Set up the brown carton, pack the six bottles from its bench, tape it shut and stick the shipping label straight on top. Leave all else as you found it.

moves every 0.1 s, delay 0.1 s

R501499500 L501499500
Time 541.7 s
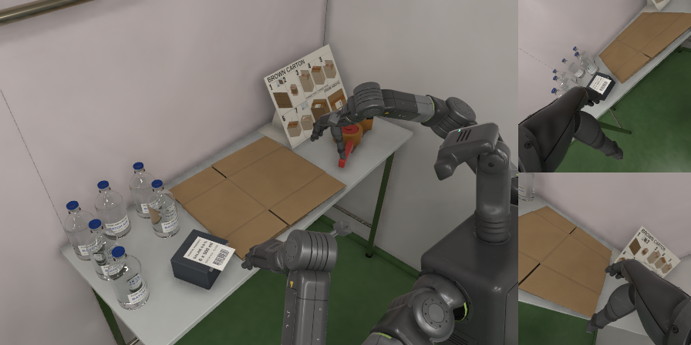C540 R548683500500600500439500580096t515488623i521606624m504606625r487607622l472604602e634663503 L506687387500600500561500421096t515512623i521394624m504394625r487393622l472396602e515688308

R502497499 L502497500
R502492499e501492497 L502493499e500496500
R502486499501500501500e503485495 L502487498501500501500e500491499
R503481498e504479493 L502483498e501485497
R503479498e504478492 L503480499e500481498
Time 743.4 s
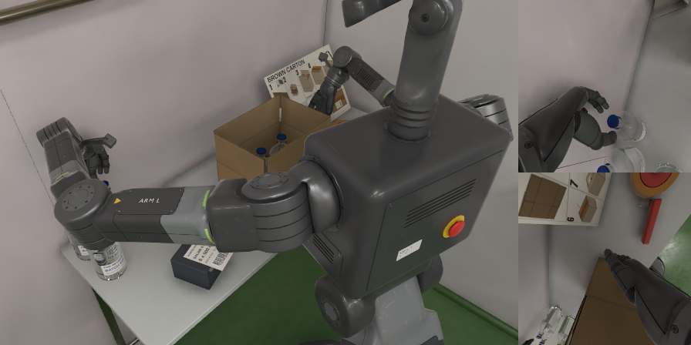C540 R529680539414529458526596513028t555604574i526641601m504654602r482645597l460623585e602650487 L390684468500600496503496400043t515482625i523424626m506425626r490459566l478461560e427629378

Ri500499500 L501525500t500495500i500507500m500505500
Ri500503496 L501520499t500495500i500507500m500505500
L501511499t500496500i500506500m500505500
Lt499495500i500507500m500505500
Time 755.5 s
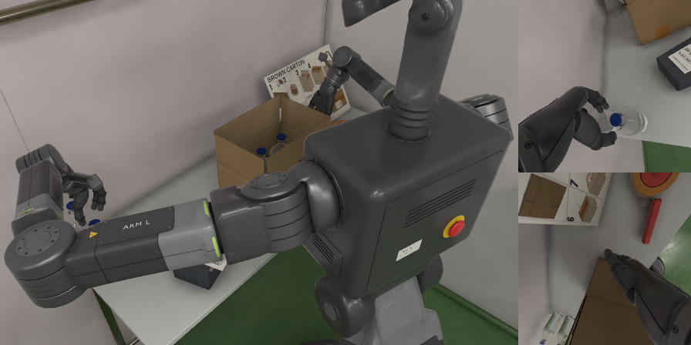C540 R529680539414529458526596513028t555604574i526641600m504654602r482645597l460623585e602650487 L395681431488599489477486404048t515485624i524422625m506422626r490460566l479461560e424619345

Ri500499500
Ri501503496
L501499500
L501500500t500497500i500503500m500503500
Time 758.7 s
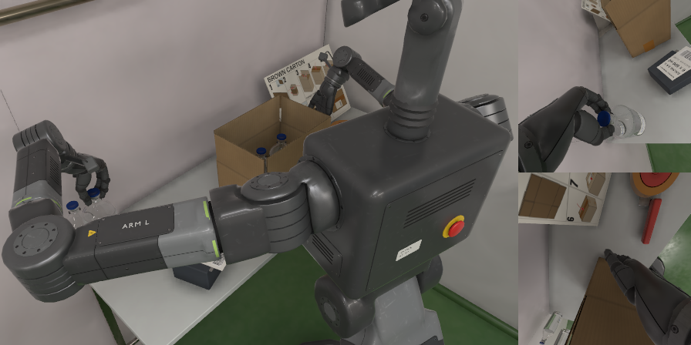C540 R529680539414529458526596513028t555604574i526640601m504654602r482645597l460623585e602650487 L403663436486599491459486410020t516472624i524435626m506439626r490458556l478458551e423615348

L550453529500509500500e497492525
L550456528500509500500e497489531
L549454528500509500500
L549454528500508500500
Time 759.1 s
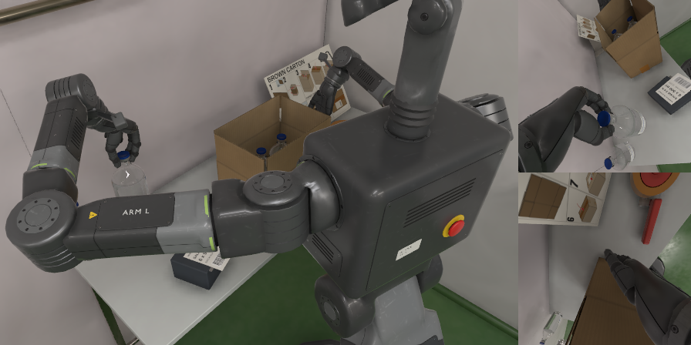C540 R529680539414529458526596513028t555604574i526640601m504654602r482645597l460623585e602650487 L423645448485599493448486416020t516472624i524435626m506439626r490458556l478458551e422611360

L550454529500508499500
L550455529500509499500
L550454528500509500500
L549456527500509500500t501474490r500499499e513477547
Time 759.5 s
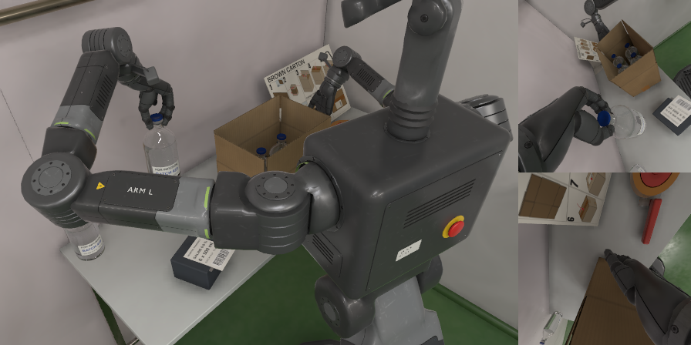C540 R529680539414529458526596513028t555604574i526640601m504654602r482645597l460623585e602650487 L443627460485599495438486423020t516472624i524435626m506439626r490458556l478458551e425605378

L550458528500509500500e517476547
L552467530500509500500e521478547
L556477531500509500500e524482546
L556490532500509500500e526487543
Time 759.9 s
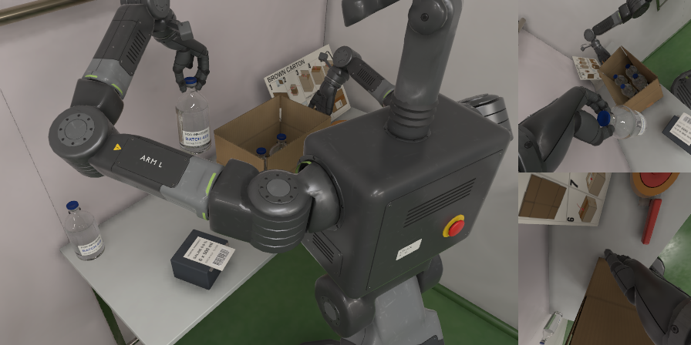C540 R529680539414529458526596513028t555604574i526640601m504654602r482645597l460623585e602650487 L461614471484599496429486431020t516471624i524435626m506439626r490457556l478458551e430598393

L555498532501508500500
L547510527501506500500
L537519520501504500500
L522531512500502500500
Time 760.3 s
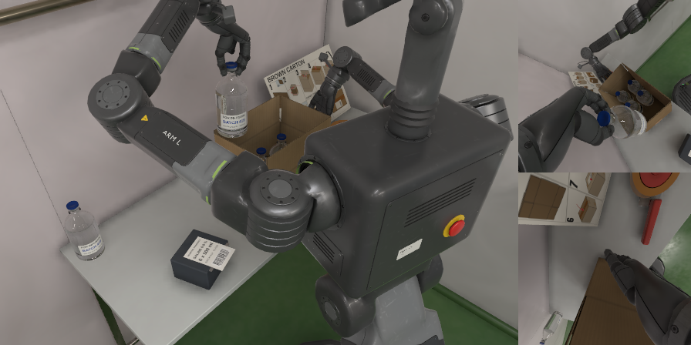C540 R530680540414529458526596513028t555604574i526640601m504654602r482645597l460623585e602650487 L485615486483599498421486440020t516472624i524435626m506439626r490457556l478458551e442596412

L509539505
L498544499e493524496
L492545496e489525491
L490546494e490526489
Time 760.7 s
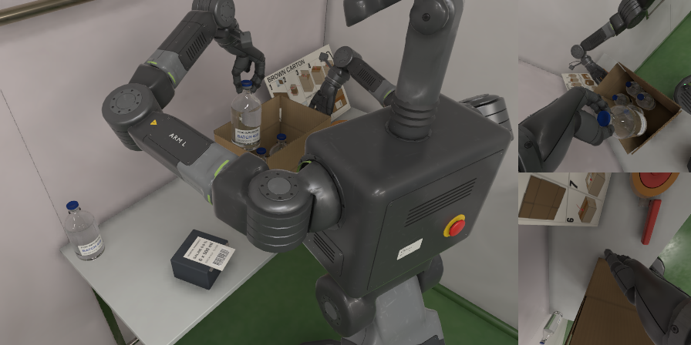C540 R530680540414529458526596513028t555604574i526640601m504654602r482645597l460623585e602650487 L489633489484599498421486441020t516471624i524435626m506439626r490457556l478458551e440606411

L490545494e491524489
L492545496e494525491
L494545497e496526492
L498541498e499522495
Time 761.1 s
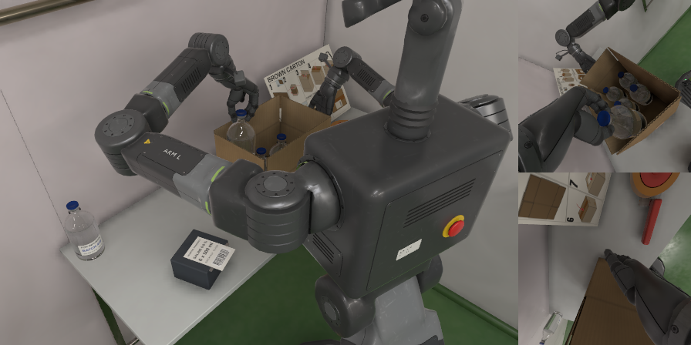C540 R530680539414529458526596513028t555604574i526640601m504654602r482645597l460623585e602651487 L485651487484599498421486441020t516471624i524435626m506439626r490457556l478458551e438614408

L500544498t500474490e500521496
L501543498e502521498
L500542498e503521498
L500538498e504520499
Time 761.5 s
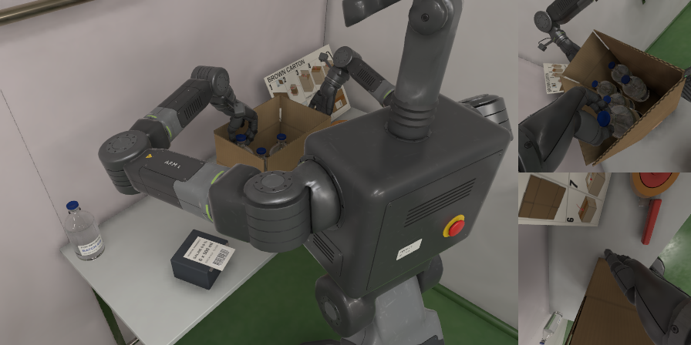C540 R530680540414529458526596513028t555604574i526641601m504654602r482645597l460623585e602650487 L484673487484599498421486441020t515472624i524435626m506439626r490457556l478458551e438626406

L500533499e504516499
L500526498e503511500
L500517499
L501511498
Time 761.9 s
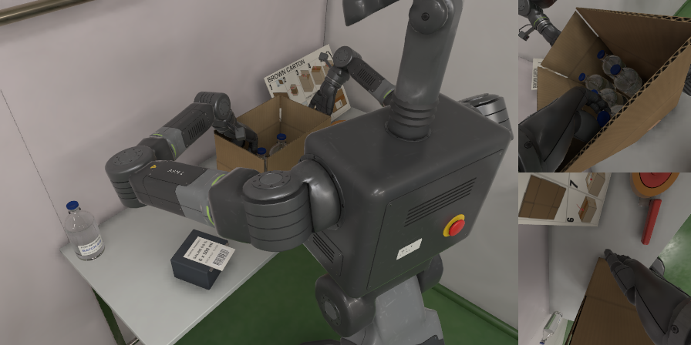C540 R530680540414529458526596513028t555604574i526641601m504654602r482645597l460623585e602650486 L484687487484599499421486441020t515472624i524435626m506439626r490457556l478458551e439631405

L501506499
Ri500499500
Ri500503496
L500497498
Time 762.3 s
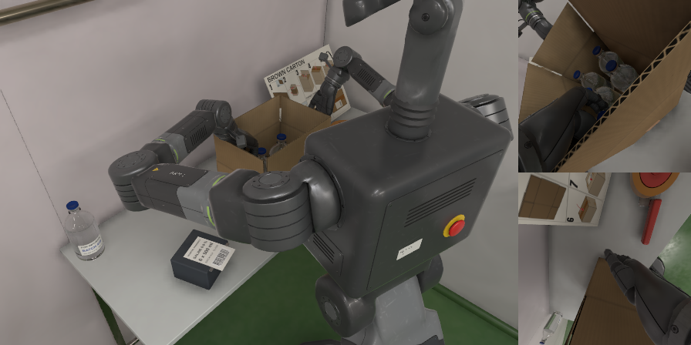C540 R530680540414529458526596513027t555604574i526639603m504654602r482645597l460623585e602650487 L485690487484599499421486441020t515472624i524435626m506439626r490457556l478458551e440633405

hold
hold
Ri501503496
Ri500499500 L500499498t500486496i499508497m500507497
Ri501503496 Lt499500500i500501500m500501500
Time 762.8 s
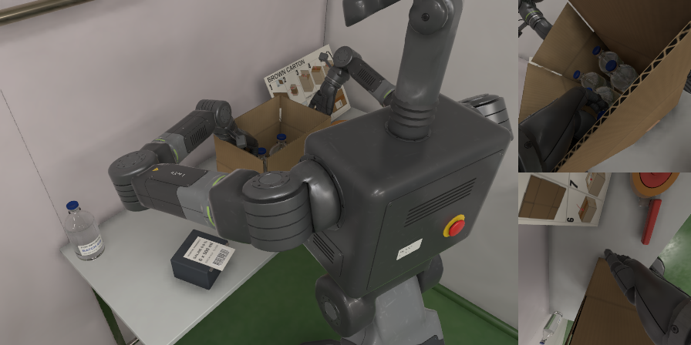C540 R530680540414529458526596513028t555604574i526640601m504654602r482645597l460623585e602650487 L484690487484599498421486441020t515472624i524435626m506439626r490457556l478458551e440633405

Lt500501500i500499500m500499500
Lt500501500i500498500m500498500
L500499499i500497500m500497500
Lt500501499i500497500m500497500
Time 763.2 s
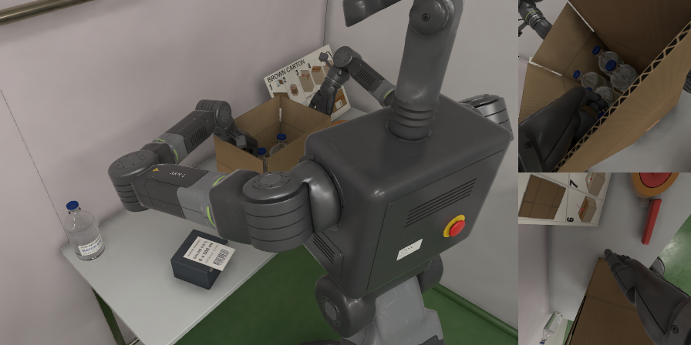C540 R530680539414529458526596513028t555604574i527641600m504654602r482645597l460623585e602650487 L484690487483599498421486441026t514476625i524433626m506436626r490457556l478458551e440633405

Ri500499500 Lt501506500i500492500m500490500r500501504l500501502
Ri500503496 Lt501511500i500490500m500487500l500502505
Lt501510500r500502507l500501504
Lt500504500
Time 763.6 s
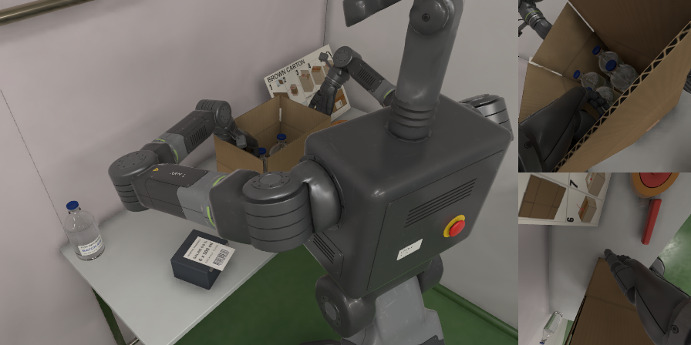C540 R530680540414529458526596513028t555604574i526640602m504654602r482645597l460623585e602650487 L484690487484599498421486441045t515484624i524424626m506425626r490458559l478460555e440633405

Lt500499500r499500503l500500502
Ri500499500 Lt500497500r500500502
Ri500503497 Lm500500499r500500502
Ll501500502
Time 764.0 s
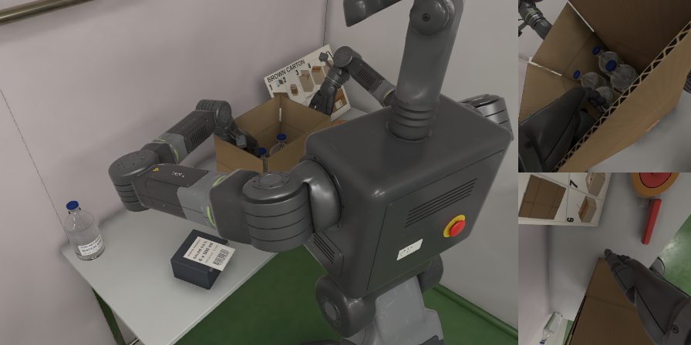C540 R530680540414529458526596513028t555604574i526639602m504654602r482645597l460623585e602650487 L484690487484599498421486441047t515485624i524422626m506423626r490459565l478460557e440633405

Lr500500502
Ri500500499
Ri500500499 L500498499l500501501
Ri500500499 L500497499
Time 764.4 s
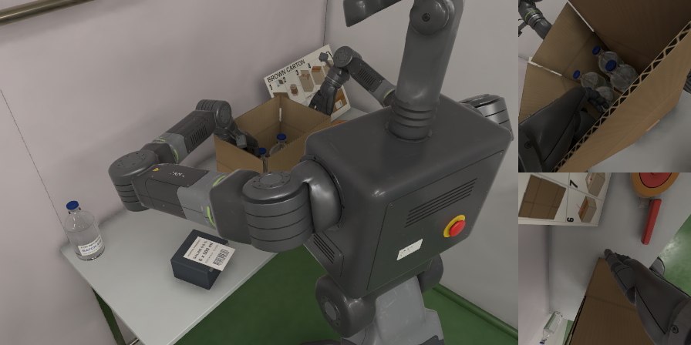C540 R530680540414529458526596513028t555604574i526640601m504654602r482645597l460623585e602650487 L484690487483599498421486441047t515484624i524422626m506423625r490459566l479461559e440633405

Ri501503496 L500492499
L500484498
L501471498
L503457499
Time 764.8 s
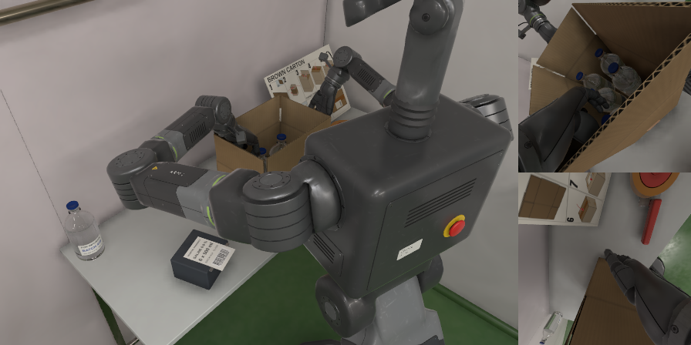C540 R530680540414529458526596513028t555604574i527640601m504654602r482645597l460623585e602650487 L484684487484599498421486441047t515484624i524422626m506423625r490459566l478461560e439630405

Ri500503496 L506446499
L508437498e499469508
L500440493499497500500e496468502
L485451485499493500500
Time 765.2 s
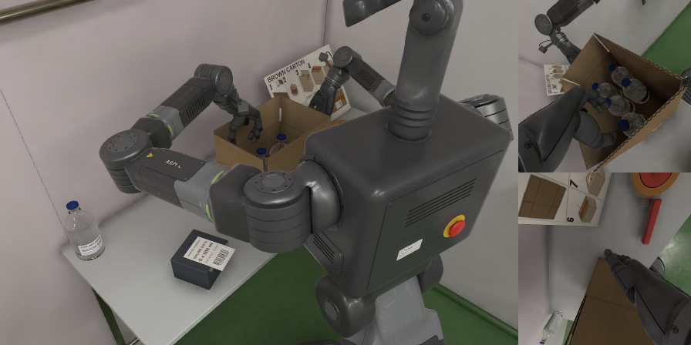C540 R530680540414529458526596513028t555604574i526640601m504654602r482645597l460623585e602650487 L486661486483599498422486440047t515484624i524422626m506423625r490459566l478461560e437618407

L465467475498489500500
L448483467497485500500
L438494464497483499500
L434499464498482499500e480498449
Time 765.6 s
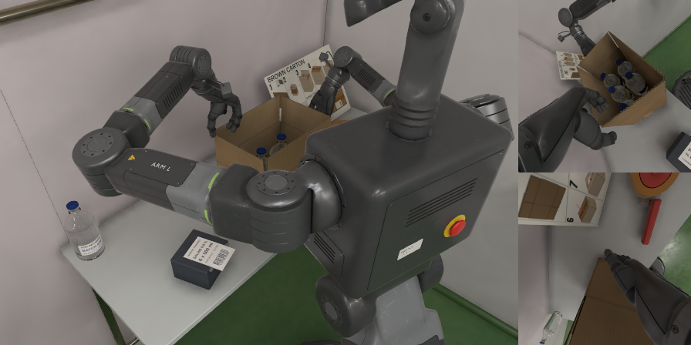C540 R530680539414529458526596513028t555604574i526641601m504654602r482645597l460623585e602650487 L467652474485598492435484426047t515484624i524422626m506422625r490459566l478461560e429614391

L432502466498481499500e484496450
L433504470498482499500
L432508473499483499500
L432511477499483500500
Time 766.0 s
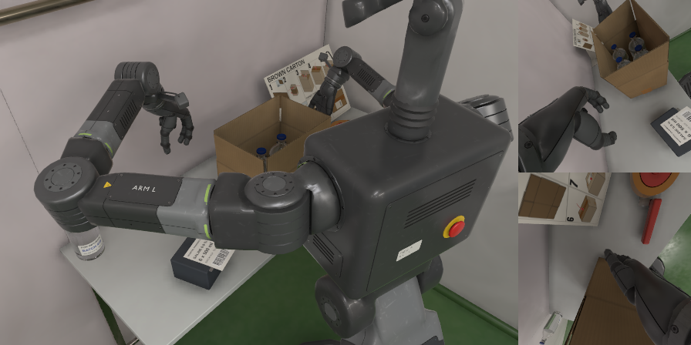C540 R530680539414529458526596513028t555604574i526641601m504654602r482645597l460623585e602650487 L439654461490599487456483412047t515484624i524422626m506422625r490459566l478461560e423614371

L430514479499483500500
L430516482500484499500
L429518483501484499500e499502491
Ri500499500 L431520486501485500500
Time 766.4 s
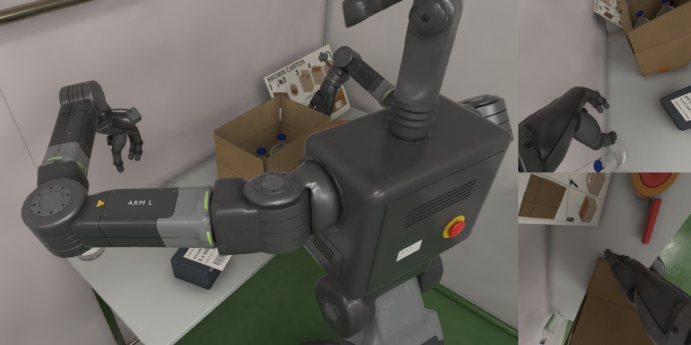C540 R529680539414529458526596513028t555604574i526641601m504654602r482645597l460623585e602650487 L409661453495599484478484404047t515484624i524422626m506422625r490459566l478461560e423616363

Ri500503496 L432521488501485500500
L435523489501486499500
L444526492501488500500
L459529495501491501500
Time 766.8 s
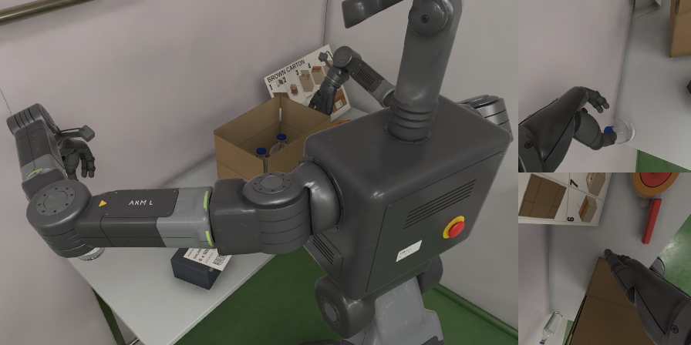C540 R529680539414529458526596513028t555604574i526641601m504654602r482645597l460623585e602650487 L382671448500599485498485401047t515484624i524422626m506422625r490459566l478461560e423620369

L476527497501495501500
L490520499
Ri500499500 L499512500
Ri501503496
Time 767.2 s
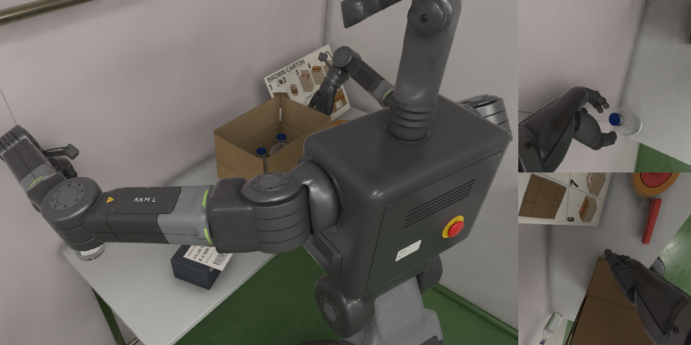C540 R529680539414529458526596513028t555604574i526640601m504654602r482645597l460623585e602650487 L375681448501599486502486401047t515484624i524422626m506422625r490459566l478461560e425623374

L502500500
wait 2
Ri500503496
Ri500499500 L502498500
Ri500503496 L504498501
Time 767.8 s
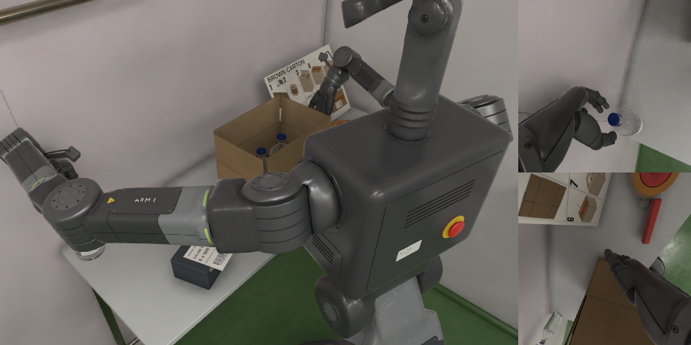C540 R529680539414529458526596513028t555604574i527641601m504654602r482645597l460623585e602650487 L375681448500599486502486401047t515484624i524422626m506422625r490459566l478461560e425624374

hold
hold
hold
Ri500499500 L501506500t500498500i500503500m500501500
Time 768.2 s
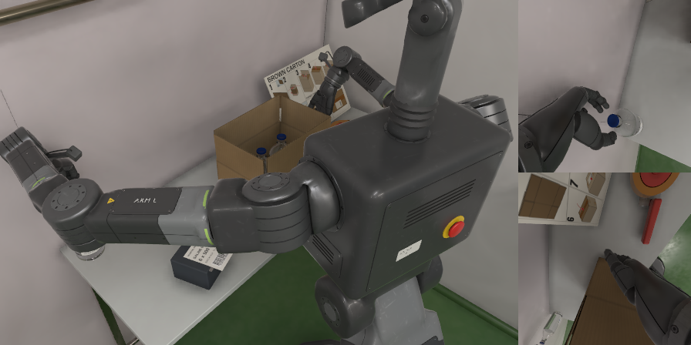C540 R529680539414529458526596513028t555604574i526641600m504654602r482645597l460623585e602650487 L376681448500599486502486401047t515484624i524422626m506422625r490459566l478461560e425624373

Ri500503496 L502514500t500495500i500506500m500504500
L502522500i500506500
L502525500t500496500i500506500m501504500e503508507
L502520500t500496500i500506500m501504500
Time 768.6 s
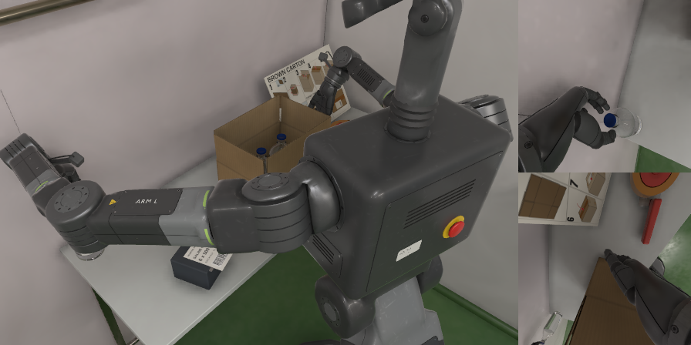C540 R529680539414529458526596513028t555604574i526641601m504654602r482645597l460623585e602650487 L376688448500599486502486401038t515480624i524428626m506426625r490459566l478461560e426627375

L501510499t500496500i500507500m500504500
Ri500499500 Lt500496500i500507499m500505500
Lt500496500i500507499m500504500
Ri501503496 Lt500495500i499501500m500504500
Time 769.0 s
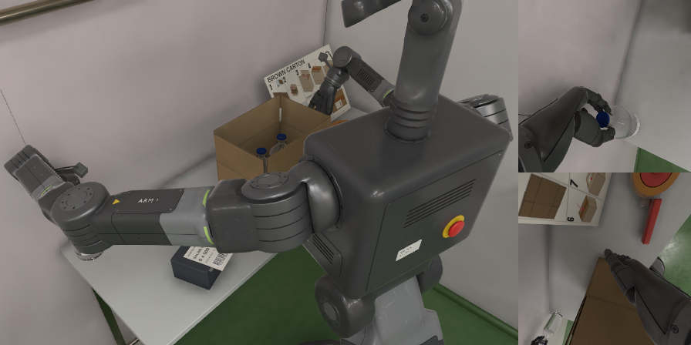C540 R529680539414529458526596513027t555604574i526639602m504654602r482645597l460623585e602650487 L376693448500599486502486401027t515476624i524435626m506432625r490459566l478461560e426628376

Lt500495500i499500500m500504500
L501499499t500501500m500505501
Lt500494498i499505498m500502499r500500499
Lt501483495i499511497m499507497r500500497l501499498
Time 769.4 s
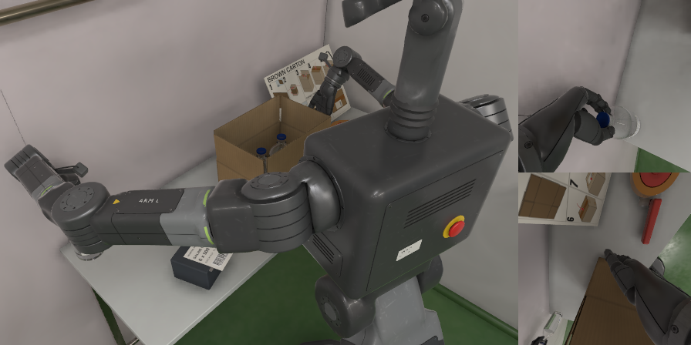C540 R530680539414529458526596513028t555604574i527640601m504654602r482645597l460623585e602650487 L376693449500599486502486401024t515474625i524435625m507435626r490459566l478461560e426628376

Ri500503496 Lt503472491i498514496m499511495
Lt502475492r500500497l501500497
Lr500500497l500500498
Lt503473490i498514495m500512495r500500497l500500498
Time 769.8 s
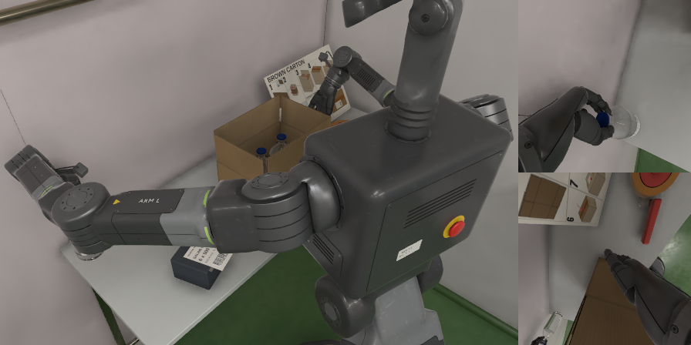C540 R530680539414529458526596513028t555604574i526640601m504654602r482645597l460623585e602650487 L376693448500599486502486401022t515472624i524437625m506435625r490460562l479461556e426628376

Lt503472490i498515495r500500497l501500498
L501498499m500513495r500500497l501499498
L501494499l500499498
L501487499499501500500r500499497l500500498
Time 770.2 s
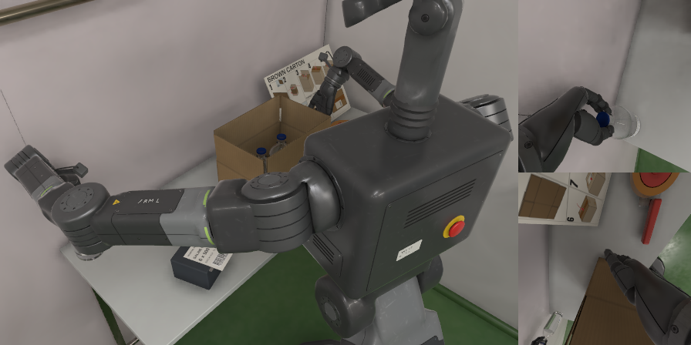C540 R529680539414529458526596513028t555604574i526640601m504654602r482645597l460623585e602650487 L376692448500599486502486401021t515472624i525437625m507435625r490460559l479460554e426628376

L502470500500505500500l500500498
L504452501500509500500
L513439503501513500500m499513494r499499499l500499499
L524438505500516500500
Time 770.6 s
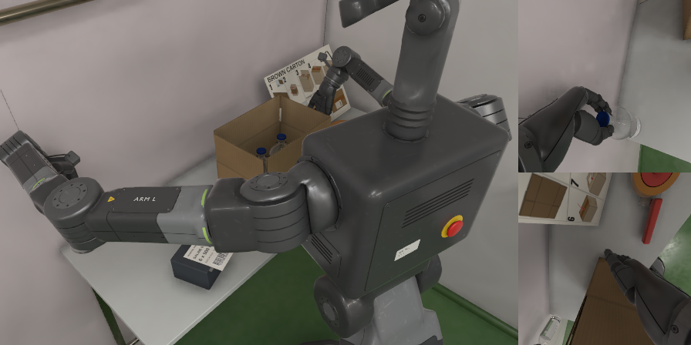C540 R529680539414529458526596513028t555604574i526640601m504654602r482645597l460623585e602650487 L377677449499599486491486401021t515471624i525437626m507435625r490459557l479459552e424622374

L537445508500515500500
L549453511500513500500t504473490r500499499l500499499e497485489
L557457513500511500500e498486489
L560459514500511499500e499486496
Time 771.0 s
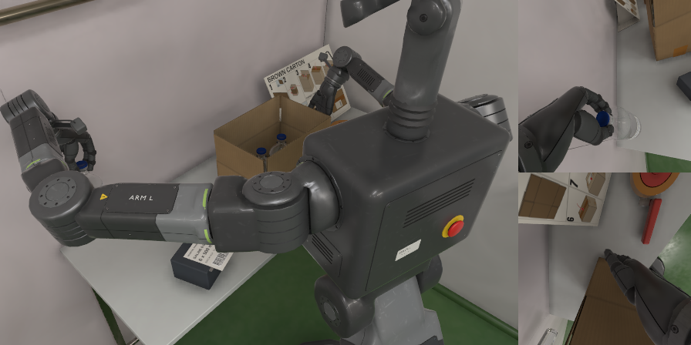C540 R529680539414529458526596513028t555604574i526640601m504654602r482645597l460623585e602650487 L395658453495599487472486405021t515471624i525437626m506435625r490458556l478458551e423615369

L561459514500511499500e500489503
L561459514499511499500e501487509
L561458514500510499500
L561458514500510499500
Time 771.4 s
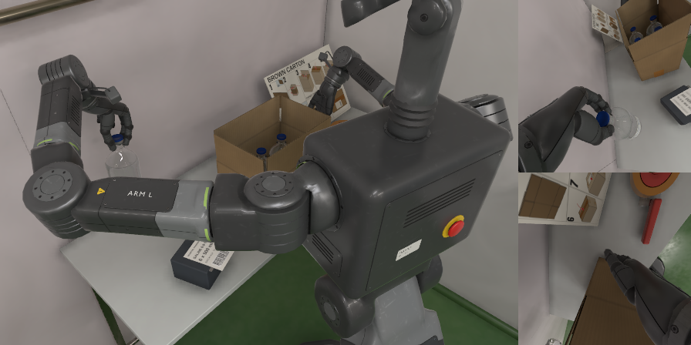C540 R529680539414529458526596513028t555604574i526640601m504654602r482645597l460623585e602650487 L419642459494599487457486411021t515471624i525437626m506435625r490457556l478458551e423610371

L561459514500511500500
L561458514500511500500
L559458513500511500500e508482529
L558457512500511499500e510480530
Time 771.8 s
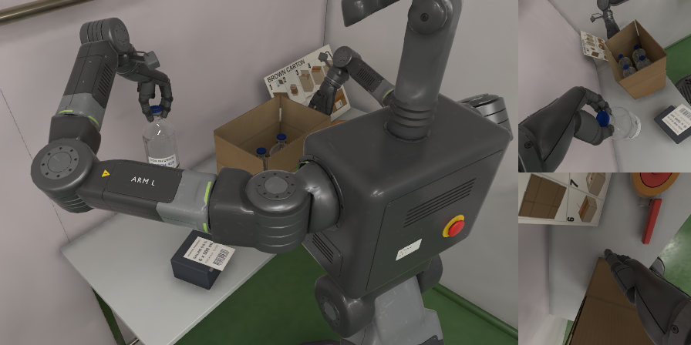C540 R529680539414529458526596513028t555604574i526641601m504654602r482645597l460623585e602650487 L443626464491599489444486419021t515471624i525437626m506435625r490457556l478458551e425604381

L558460512500511499500e513478533
L559465513500511500500e516480535
L562475514500512500500e518483535
L565484514500511500500
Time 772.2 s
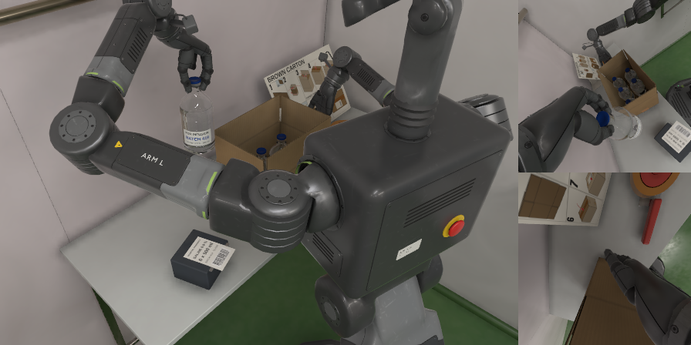C540 R529680539414529458526596513028t555604574i526641601m504654602r482645597l460623585e602650487 L468613470490599490431486429020t515471624i525437626m506435625r490457556l478458551e431596395

L567493514500511500500
L564501513500510500500
Ri500499500 L554510511500507499500
Ri500503496 L543519508500505499500
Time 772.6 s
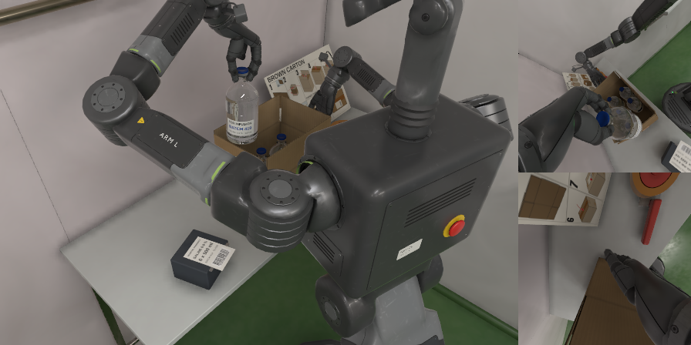C540 R530680540414529458526596513028t555604574i526640602m504654602r482645597l460623585e602650487 L494614476489599491422486439021t515471624i525437626m506435625r490457556l478458551e440595409

L528529503e506513511
L516537498e499518503
L505542493501500500500e493522496
L500545489e489525490
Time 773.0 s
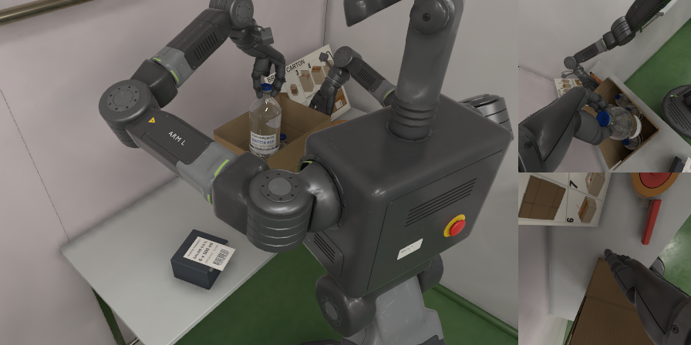C540 R530680540414529458526596513028t555604574i526641601m504654602r482645597l460623585e602650487 L503630477489599491420486441021t515471624i525437626m506435625r490457556l478458551e441602411

L498547487e489526488
Ri500499500 L497547487e491526489
Ri501503496 L498544490e493523490
L498544493e495523491
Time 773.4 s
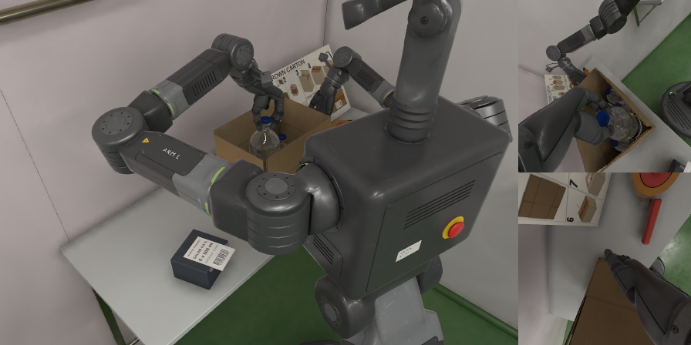C540 R530680539414529458526596513027t555604574i526639602m504654602r482645597l460623585e602651487 L502648473489599492420486441021t515471624i525437626m506435625r490457556l478458551e437610407

L499545495e498523494
L499544497e500525495
L500542499e502524497
Ri500499500 L500542499e502521497
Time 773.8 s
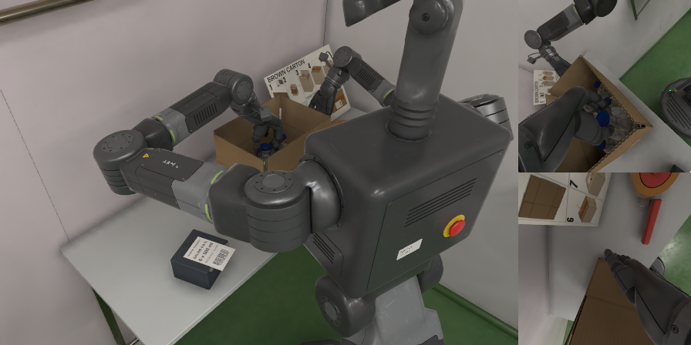C540 R530680540414529458526596513028t555604574i527641600m504654602r482645597l460623585e602650487 L501670472489599492420486441021t515471624i525437626m506435625r490457556l478458551e436623404

Ri500503496 L501539498e503519498
L501533498e503517498
L501525499e503513499
L500519499e502509499
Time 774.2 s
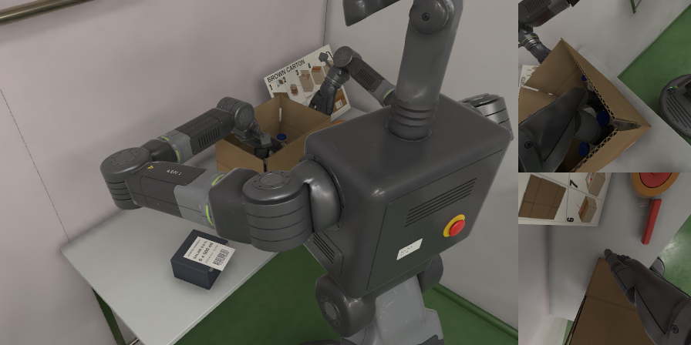C540 R530680540414529458526596513028t555604574i526641600m504654602r482645597l460623585e602650487 L501686472489599492420486441021t515471624i525437626m506435625r490457556l478458551e437631403

Ri500499500 L500511499
Ri500503497 L500505499
L500501499
hold
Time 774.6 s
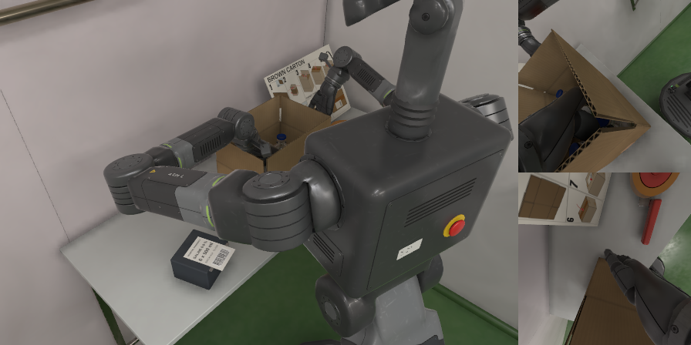C540 R530680540414529458526596513028t555604574i526641601m504654602r482645597l460623585e602650487 L501690472489599492420486441021t515471624i525437626m506435625r490457556l478458551e438632403

Ri500500499
Ri500500499
Ri500500499 L500499498t502480493i497512496m500510495
Ri501503496 Lt501493499i499504499m500504499
